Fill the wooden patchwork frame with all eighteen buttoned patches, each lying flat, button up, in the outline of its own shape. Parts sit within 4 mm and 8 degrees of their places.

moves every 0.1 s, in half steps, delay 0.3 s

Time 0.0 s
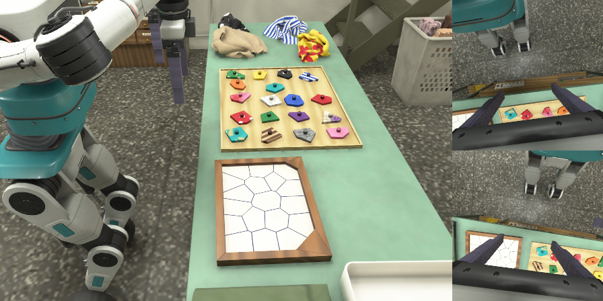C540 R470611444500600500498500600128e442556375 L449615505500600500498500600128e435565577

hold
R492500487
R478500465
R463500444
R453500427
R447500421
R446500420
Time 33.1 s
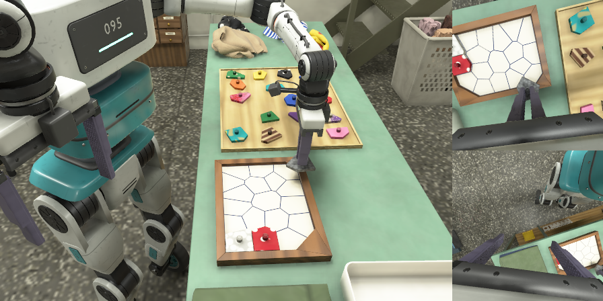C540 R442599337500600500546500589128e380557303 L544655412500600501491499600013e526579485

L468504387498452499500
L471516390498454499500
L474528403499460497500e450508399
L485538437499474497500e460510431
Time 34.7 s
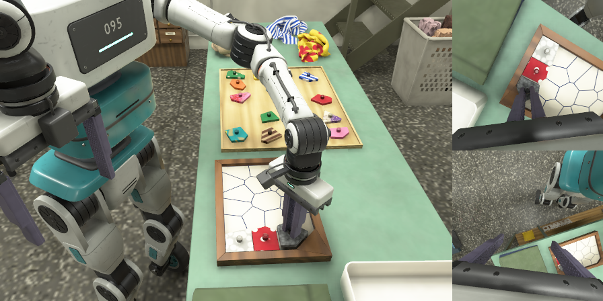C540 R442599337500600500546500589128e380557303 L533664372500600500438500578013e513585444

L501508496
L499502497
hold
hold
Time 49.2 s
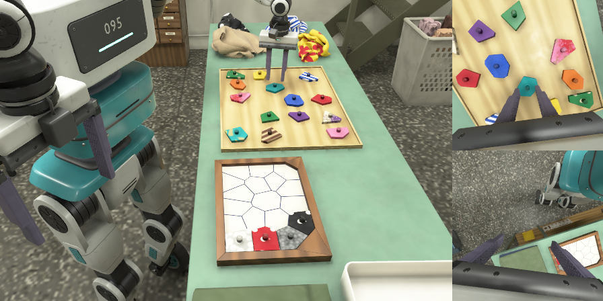C540 R442599337500600500546500589128e380557303 L543662546500600500403500523042e476562558

L500530500500500500488
L500532500
L501526498
L500514500
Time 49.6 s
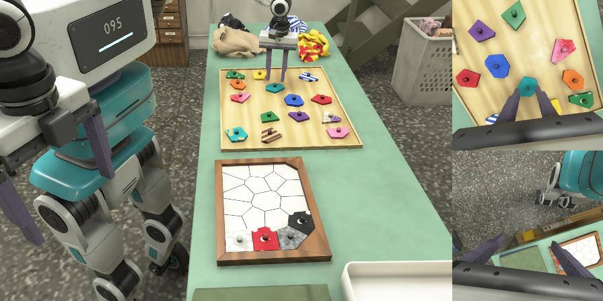C540 R442599337500600500546500589128e380557303 L543664545500600500403500523042e478563558

hold
hold
L500500500500500500470
hold
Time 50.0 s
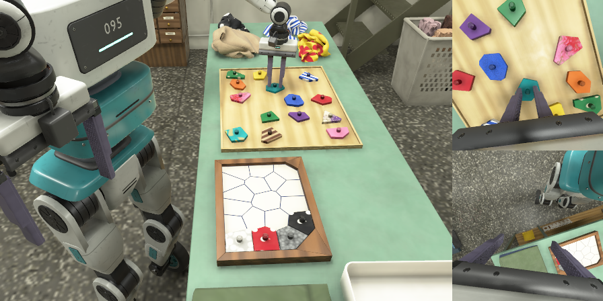C540 R442599337500600500546500589128e380557303 L543668545500600500403500523030e479564557

hold
hold
hold
hold
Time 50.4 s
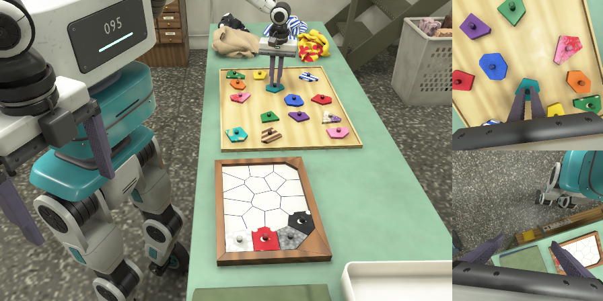C540 R442599337500600500546500589128e380557303 L543668545500600500403500523013e479564557

L501470496500502500500
L500440486500506500500
L494434448500522500500
L488448407500538500500
L485470383500548500500
L486490372499554502500
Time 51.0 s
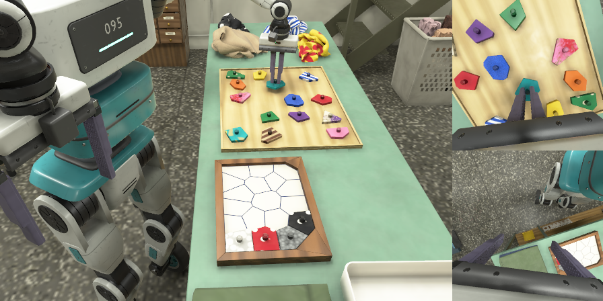C540 R442599337500600500546500589128e380557303 L543660543500600500404500527013e476562558

L485500369499556502500
L485502369499556502500
L485500369499554502500
L485500369500554500500
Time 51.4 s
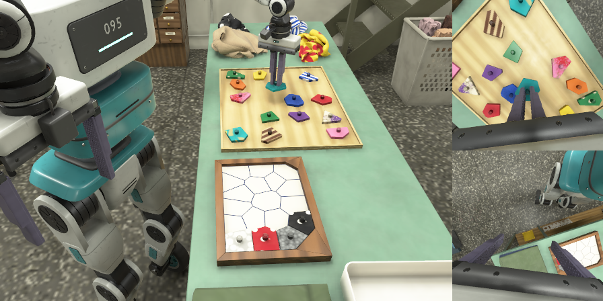C540 R442599337500600500546500589128e380557303 L540655517500600501420500560013e482565556

L485500369500554500500
L485500369497554501500e575534435
L485500369497554501500e575534422
L487498370498556499500e571534413
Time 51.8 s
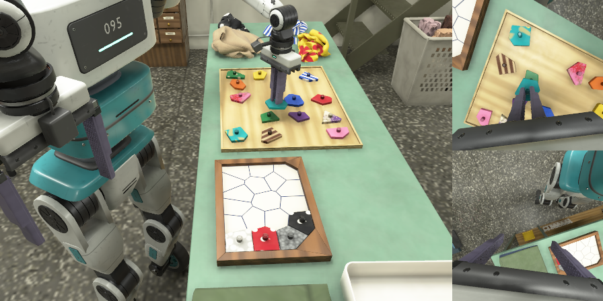C540 R442599337500600500546500589128e380557303 L537655488500600501452499588013e497574546

L484502371500556500500e569532399
L487500370498554499500e560528394
L485500369498554499500e552520388
L484500371498554499500
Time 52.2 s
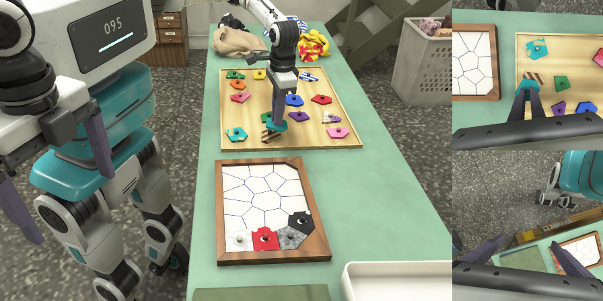C540 R442599337500600500546500589128e380557303 L534655456500600500498500600013e514581527

L485500369498554499500
L485500369497554501500
L485500369500556500500
L485502369498554499500
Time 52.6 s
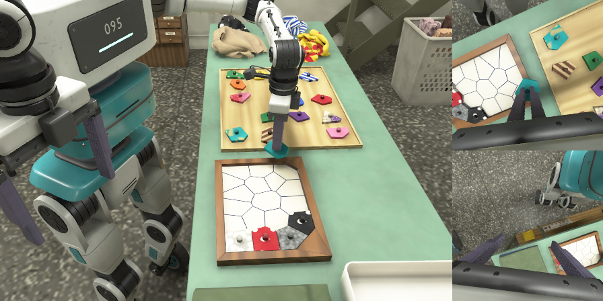C540 R442599337500600500546500589128e380557303 L531655430500600500533500594013e523585502

L485512373498552499500
L488526386498548499500e479502389
L492538422497534498500
L497544462497516498500
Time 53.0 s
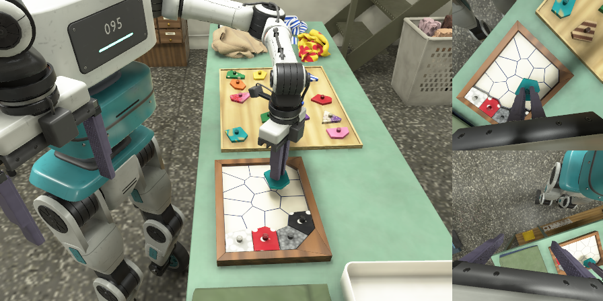C540 R442599337500600500546500589128e380557303 L528655402499600501569500573013e524586473

L501530488
L502512497
L502502501500500500500
hold
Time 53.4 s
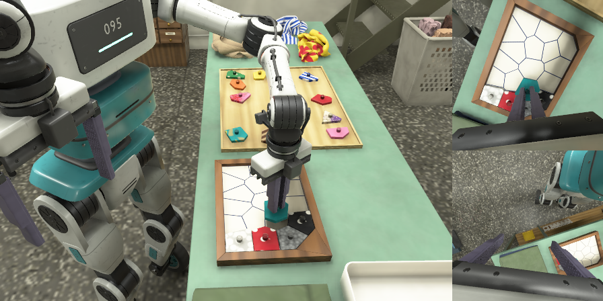C540 R442599337500600500546500589128e380557303 L526663387500600500582500557013e520589462

hold
L502506501
L500514500
L499516497
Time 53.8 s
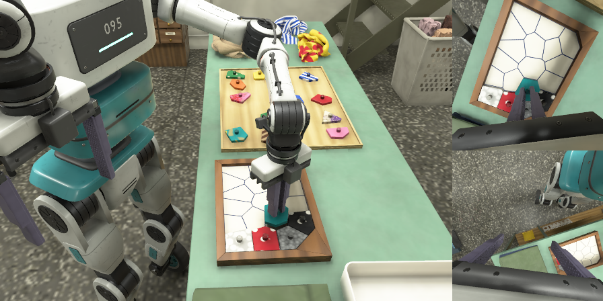C540 R442599337500600500546500589128e380557303 L526664387500600500583500556013e520589462

L503514495
L502508497
hold
hold
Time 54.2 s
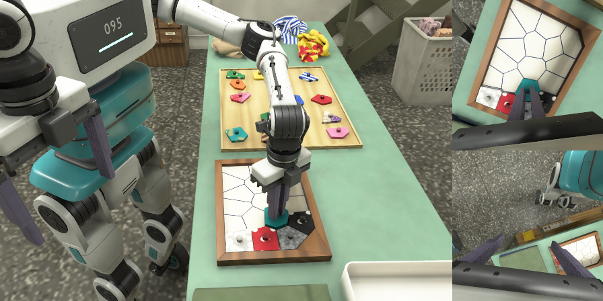C540 R442599337500600500546500589128e380557303 L527667387500600500583500556013e520590461

L500500500500500500519
hold
hold
hold
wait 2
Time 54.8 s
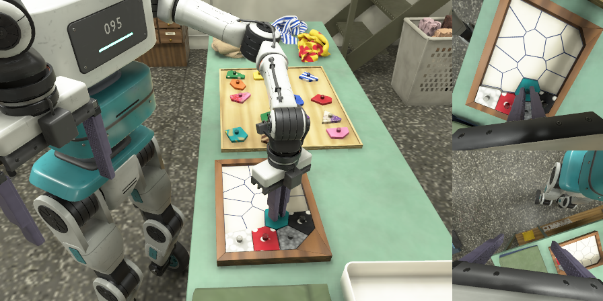C540 R442599337500600500546500589128e380557303 L527667387500600500583500556014e519590461

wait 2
L501474506
L500450517500500500510
L502452550500496500500
L506468584500492500500e525484585
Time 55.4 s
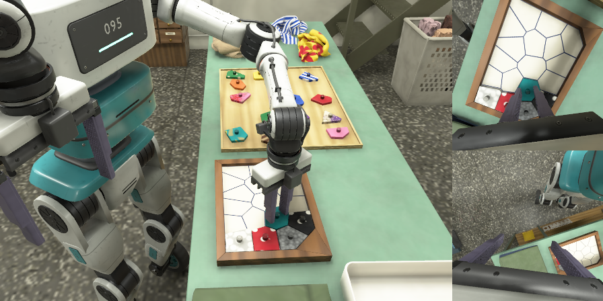C540 R442599337500600500546500589128e380557303 L527666387500600500583500556032e520589462

L508484602500492500500e521488601
L506496605502492501500e512494603
L506500605502492501500e503496602
L506500605501490503500e496494601
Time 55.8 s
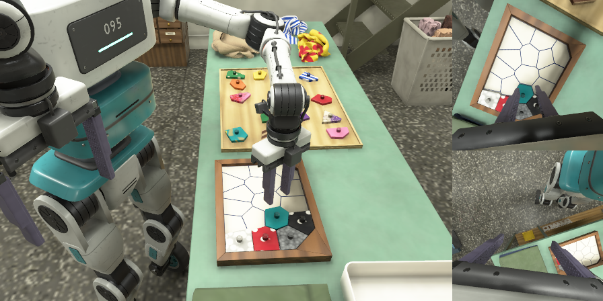C540 R442599337500600500546500589128e380557303 L528657400501600499580500559042e525586478

L507502607501490503500
L507504607502492501500
L507500604502492501500
L507500604502490501500
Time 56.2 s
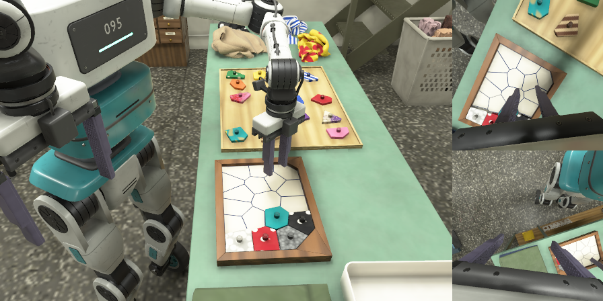C540 R442599337500600500546500589128e380557303 L529657423500600499576500565042e524585501

L506500605502490501500
L506500605502492501500
L507500604502492501500
L507500604502492501500
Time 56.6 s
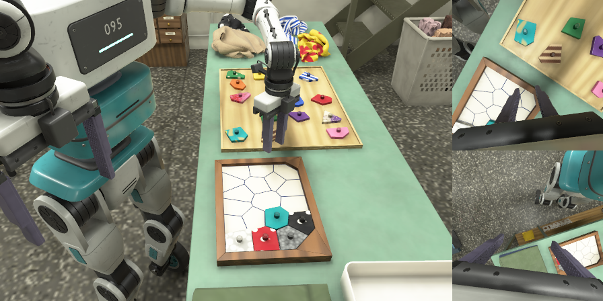C540 R442599337500600500546500589128e380557303 L530657449500600499571500571042e516582523

L507500604500492500500
L506502605500490500500
L507504604502490501500
L507508599502492501500
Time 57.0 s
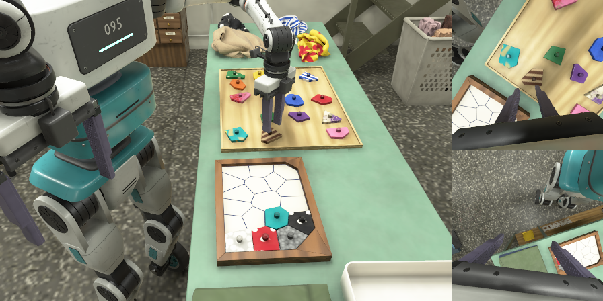C540 R442599337500600500546500589128e380557303 L531657469500600499567500574042e503576541

L506518579501494498500
L503526556501496498500
L503518528
L502506508502498501500
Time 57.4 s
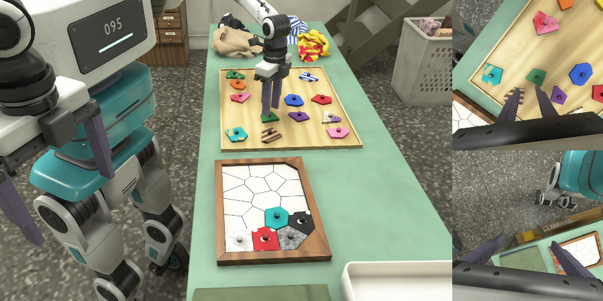C540 R442599337500600500546500589128e380557303 L533659493500600499562500579042e491570551

hold
hold
L500516500
L500532500500500500488
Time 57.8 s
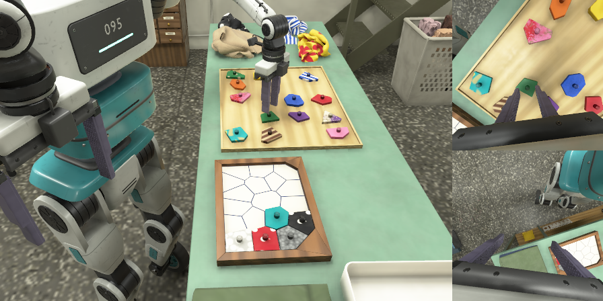C540 R442599337500600500546500589128e380557303 L533662496500600500561500580042e489570552

L500534500
L500524500
L500514500
hold
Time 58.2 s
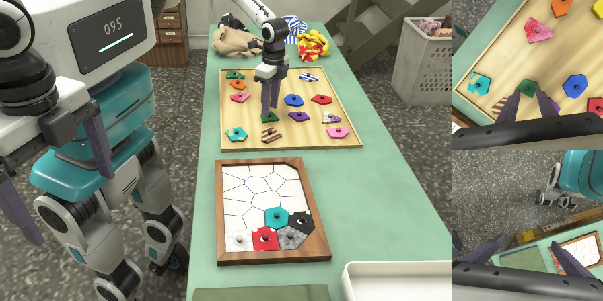C540 R442599337500600500546500589128e380557303 L533666496500600500561500580042e491571551

hold
L500500500500500500470
hold
hold
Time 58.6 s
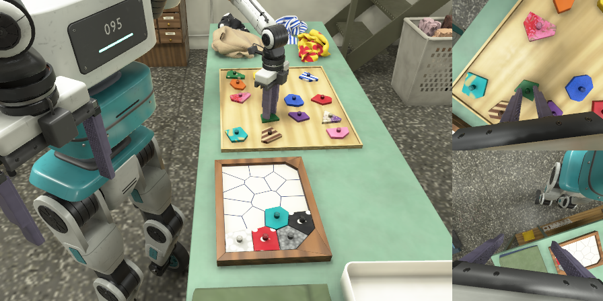C540 R442599337500600500546500589128e380557303 L533668496500600500561500580030e491571551

hold
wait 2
L499472497
L497446491500504500500
L487438459500520500500
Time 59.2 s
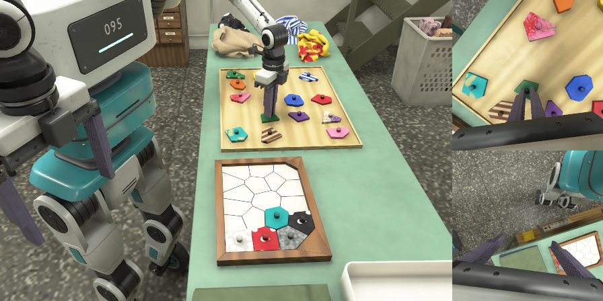C540 R442599337500600500546500589128e380557303 L533668496500600500561500580013e491571551

L477444424500536500500
L472466399500546500500e556518461
L469486389500550500500e568524442
L469496385500552500500
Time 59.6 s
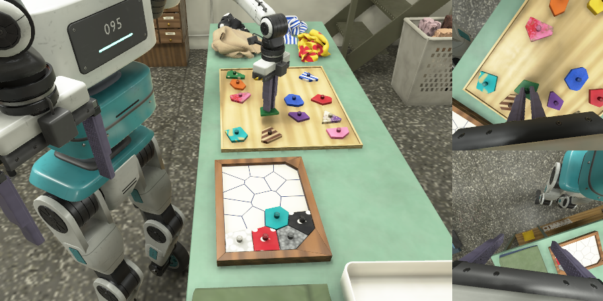C540 R442599337500600500546500589128e380557303 L530656487501600500571500570013e493571550

L465502384499554502500
L465502384499554502500
L468500384500552500500
L468500384498552499500
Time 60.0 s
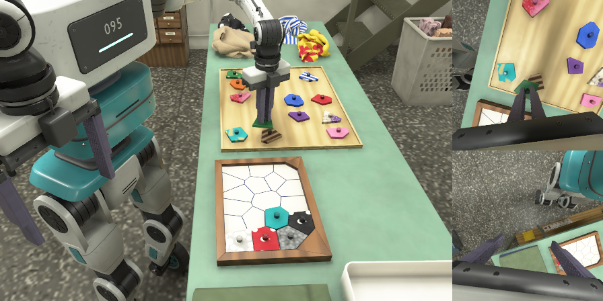C540 R442599337500600500546500589128e380557303 L523655459500600500595500532013e508577535

L466500383497552501500e546516386
L467500385499552502500
L467498385500552500500
L468500384498552499500
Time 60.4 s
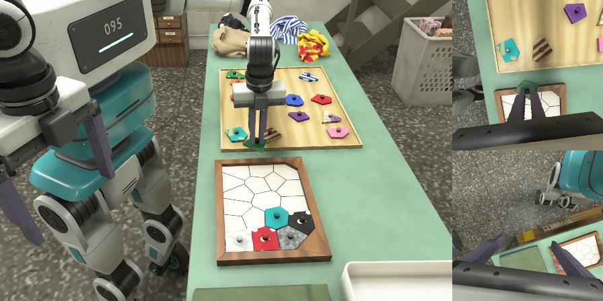C540 R442599337500600500546500589128e380557303 L516655437500600500600500498013e521583512

L468500384498554499500
L465500384497554501500
L467504385497552501500
L469516389497548498500e478500393
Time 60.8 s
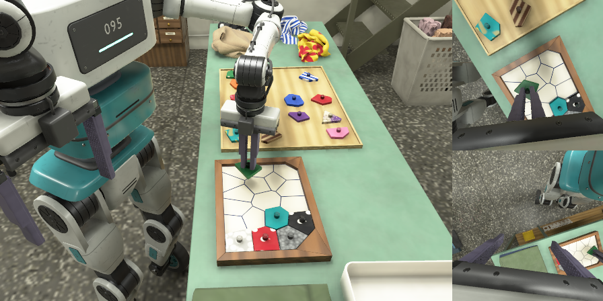C540 R442599337500600500546500589128e380557303 L509655411500600501591501458013e525585484

L473528402497544498500e472502406
L482538437497530501500
L493542471497514501500
L498528492
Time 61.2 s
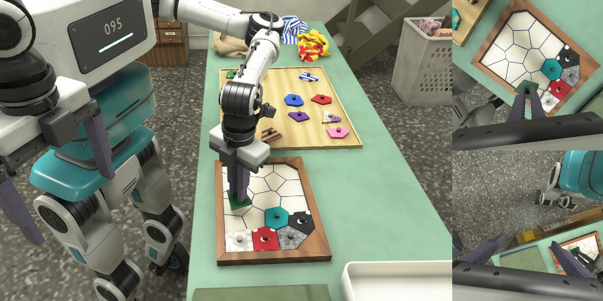C540 R442599337500600500546500589128e380557303 L502659386500600501567501426013e520586460

L501508498
hold
hold
hold
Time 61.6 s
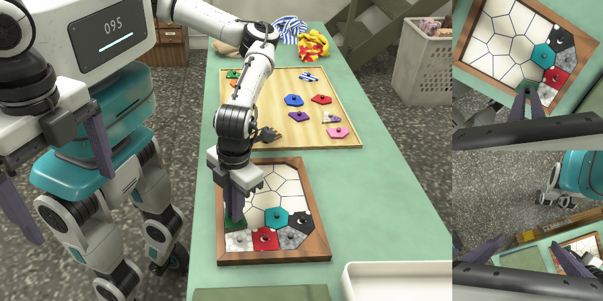C540 R442599337500600500546500589128e380557303 L501663384500600500564500424013e518589457

L500508500
L501516498
L499518497
L497514498
L497508498
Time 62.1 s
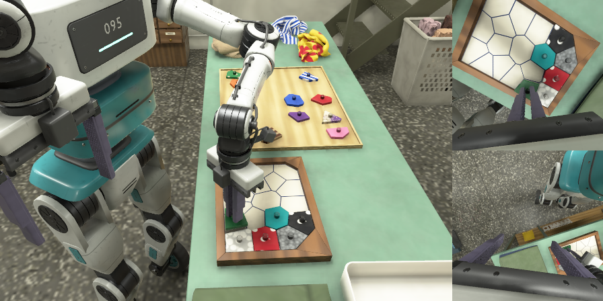C540 R442599337500600500546500589128e380557303 L501665384500600500565500424013e518589457

hold
hold
L498502499500500500519
hold
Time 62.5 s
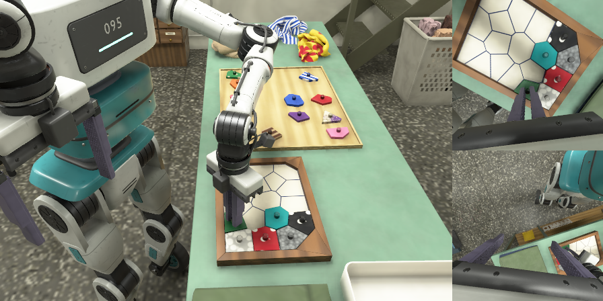C540 R442599337500600500546500589128e380557303 L501667383500600500565500424013e518590456

hold
hold
hold
hold
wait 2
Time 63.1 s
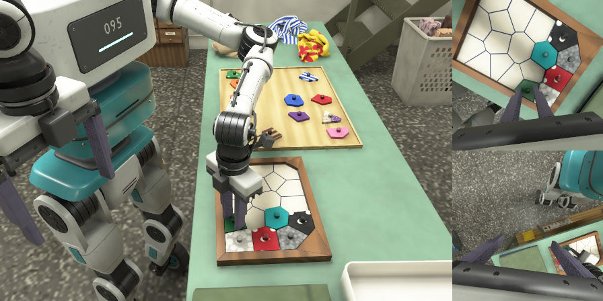C540 R442599337500600500546500589128e380557303 L501667383500600500565500424032e517590456

L503472507500498500500
L505448521500496500510
L510450560500490500500
L516468601500484500500
L523484622500482500500e530490620
L522496628502480501500e519490624
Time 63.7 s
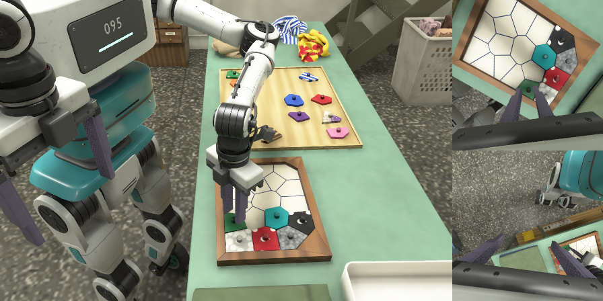C540 R442599337500600500546500589128e380557303 L502659389500600500568500426032e521587462

L520500630503480502500e507490628
L520502630502480501500e494488629
L522502628502480501500
L520502630502478501500
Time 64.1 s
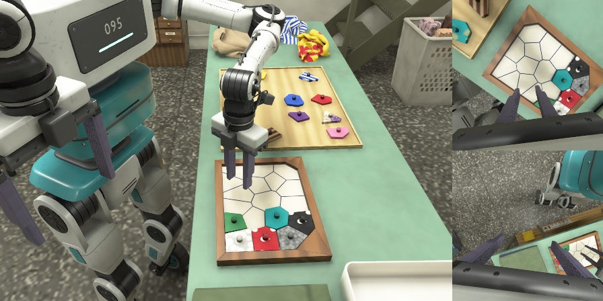C540 R442599337500600500546500589128e380557303 L506657416500600499577499437042e525585490

L520502630502480501500
L522502628503480502500
L521500626502480501500
L520500627502480501500
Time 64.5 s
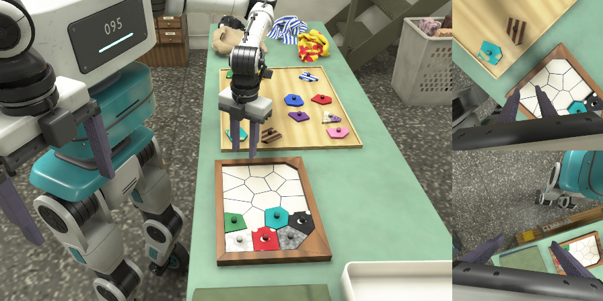C540 R442599337500600500546500589128e380557303 L511657445500600499586499450042e518581520

L522500628503480499500
L522500628503480499500
L520500627502480501500
L520500627502480501500
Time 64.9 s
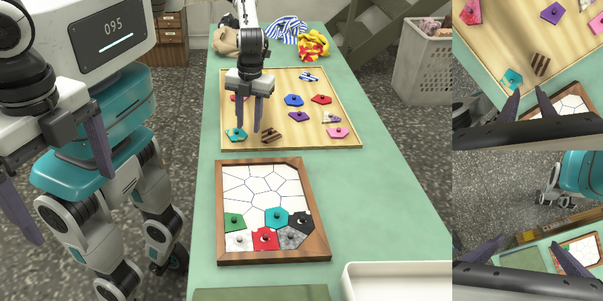C540 R442599337500600500546500589128e380557303 L515657473500600499593500463042e499574545

L522500628500480500500
L522500628500480500500e415470532
L521500626503480499500e425478524
L521500626503480499500e438486516
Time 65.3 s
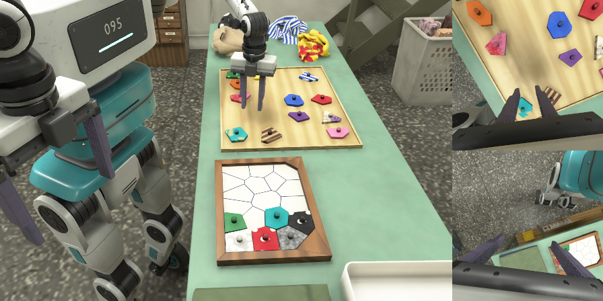C540 R442599337500600500546500589128e380557303 L520657501500600499598500478042e478564558

L522500628500480500500
L523500627500480500500
L521500626503478499500
L521500626503478499500
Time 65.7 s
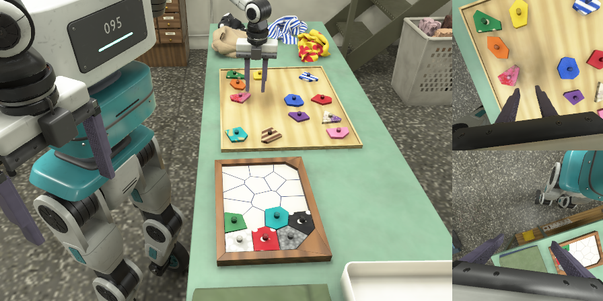C540 R442599337500600500546500589128e380557303 L524657528500600499600500493042e463560562

L521504626501480498500
L520508620501482498500e504512501
L515518592502486501500
L510526560502490501500
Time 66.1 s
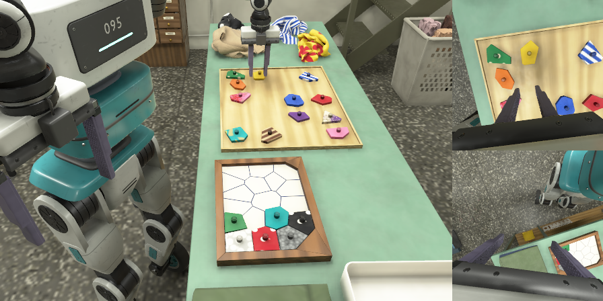C540 R442599337500600500546500589128e380557303 L528657553500600499600500507042e460559562

L507520529
hold
L500500500
hold
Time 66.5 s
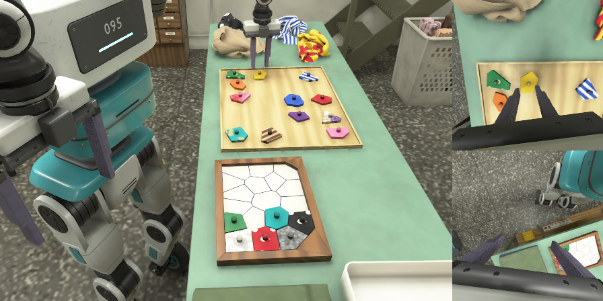C540 R442599337500600500546500589128e380557303 L531661571499600499599501517042e464562562

L500502500
L500516500
L500528500501500498488
L503530499
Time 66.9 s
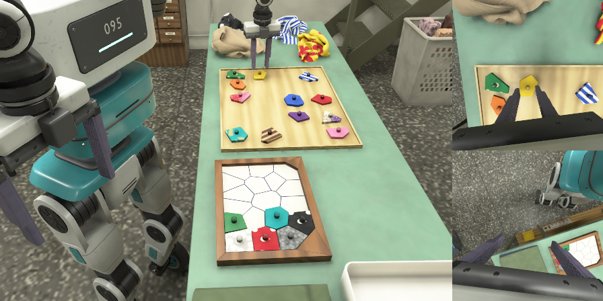C540 R442599337500600500546500589128e380557303 L531662571500600500599500517042e464561562

L500526500500500500500
L500514500
L500504500
hold
